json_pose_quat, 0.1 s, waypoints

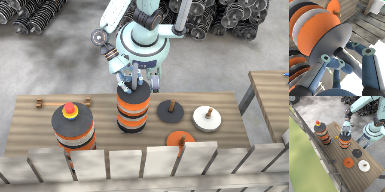R 434 -103 329, 59 53 -61, 46 40 79, 53, tips 0 28 102, 33 18 147, -32 18 147. Base. Camera 1224 -177 1335, -59 10 -80, 7 99 7
{"arm": {"position": [0.434, -0.103, 0.329], "rotation": [0.178, 0.371, 0.816, 0.405], "gripper": 0.053, "thumb": [0.000, 0.028, 0.102], "index": [0.033, 0.018, 0.147], "middle": [-0.032, 0.018, 0.147]}, "base": [0.000, 0.000, 0.000]}

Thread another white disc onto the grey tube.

{"arm": {"position": [0.429, -0.108, 0.331], "rotation": [0.174, 0.366, 0.820, 0.404], "index": [0.034, 0.017, 0.148], "middle": [-0.033, 0.018, 0.147]}}
